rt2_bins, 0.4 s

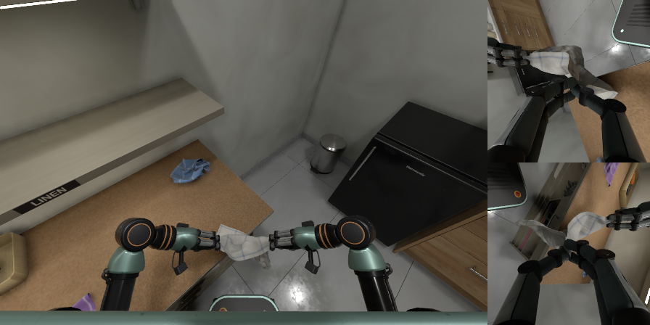R 299 -93 1002, 8 71 -70, 8 69 72, 0, tips 0 -7 145, 12 1 145, -12 4 146. L 299 83 1001, 10 -71 -70, -10 69 -72, 0, tips 0 12 143, 12 3 144, -12 4 144. Base. Head 0 50. Camera 129 0 1593, 64 0 -77, 0 -100 0

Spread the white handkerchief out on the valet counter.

0 128 127 127 128 128 128 255 128 128 128 128 128 128 128 128 128 128 128 128 128 128 128 255 128 128 128 128 128 128 128 128 128 128 128 128 128 128
